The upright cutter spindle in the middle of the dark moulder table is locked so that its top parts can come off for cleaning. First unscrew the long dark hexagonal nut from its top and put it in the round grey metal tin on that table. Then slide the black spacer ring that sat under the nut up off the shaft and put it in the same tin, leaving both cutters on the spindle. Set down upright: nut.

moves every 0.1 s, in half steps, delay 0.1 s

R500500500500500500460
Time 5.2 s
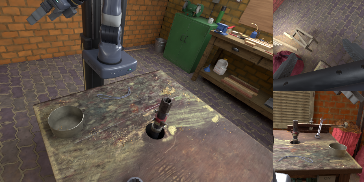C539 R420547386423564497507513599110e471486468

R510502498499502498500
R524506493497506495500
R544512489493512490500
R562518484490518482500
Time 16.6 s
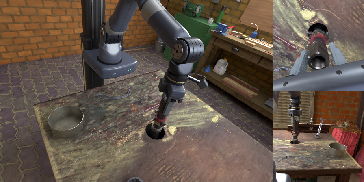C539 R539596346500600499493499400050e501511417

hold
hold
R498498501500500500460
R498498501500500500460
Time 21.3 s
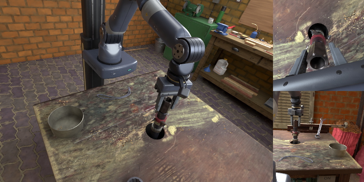C539 R539595346499600500403499474050e501511416

R497498502500600500500
R497500502500608500500
R498498501500610500500
R500498500502612499500
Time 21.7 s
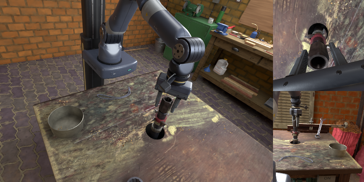C539 R539595346499600500410499543050e501511416

R498498501502610499500
R498500501500610500500
R499498503500612500500
R499498503500612500500
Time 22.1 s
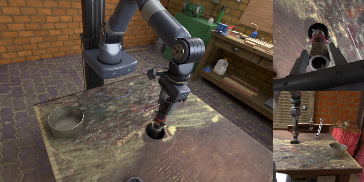C539 R539595346500600501482499598050e501511416

R498498501500610500500
R498498501500610500500
R498498501500612500500
R498498501500612500500
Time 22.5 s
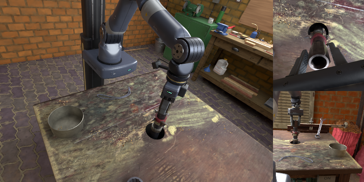C539 R539595346500600500552500585050e501511416

R498498501502610499500
R498498501502612499500
R498500501500610500500
R498500501500612500500
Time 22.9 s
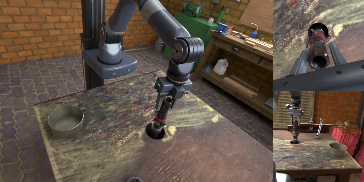C539 R539595346501600500598499519050e501511416

R498498501500612500500
R498498501500610500500
R498498501500610500500
R498498501500612500500
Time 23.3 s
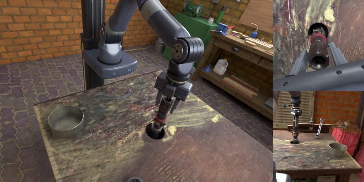C539 R539595346500600500574500432050e501511416

R498498501500612500500
R498498501500606500500
R498498501500594500500
R498498501500570500500
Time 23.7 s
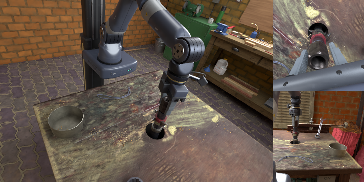C539 R539595346500600500511500401050e501511416

R498498501500532500500
hold
hold
R499500503499500498460
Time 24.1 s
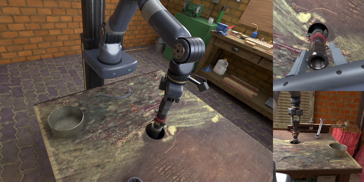C539 R539595346499600500479500402050e501511416

R499500503499500498460
R498498501500500500460
R498498501500500500464
hold
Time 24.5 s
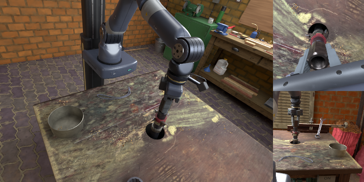C539 R539595346500600500479500402035e501511417

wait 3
R497498499498464501500
R497498499498426501500
R497498499498404501500
R498498501498394501500
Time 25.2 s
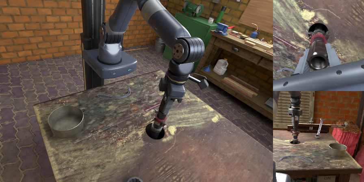C539 R539595346500600500515500401035e501511416

R498498501497392499500
R498498501497388499500
R498498501499388498500
R498498501499388498500
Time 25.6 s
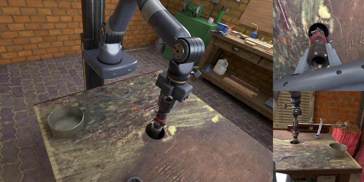C539 R539595346500600500583500443035e501511416

R498498501499390498500
R498498501499388498500
R498498501499390498500
R498498501499388498500
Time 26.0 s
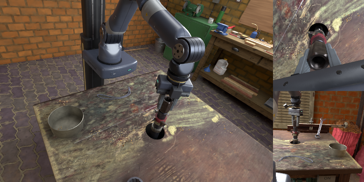C539 R539595346500600500599500512035e501511416

R498498501499390498500
R498498501501390497500
R498498501501390497500
R498498501501390497500
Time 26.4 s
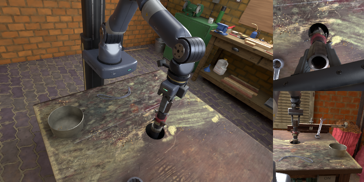C539 R539595346499600500557500582035e501511416

R498498501501390497500
R498498501501388497500
R498498501502390499500
R498498501502388499500
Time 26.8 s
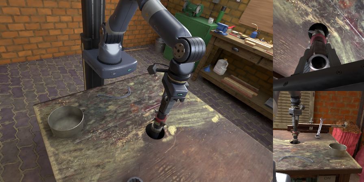C539 R539595346499600500478500598035e501511416

R498498501502388499500
R498498501502388499500
R497498499502388499500
R497498499500390500500
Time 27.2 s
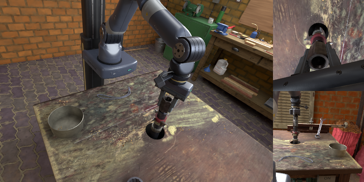C539 R539595346499600500413499549035e501511417

R497498499500400500500
R498498501500414500500
R498498501500450500500
hold
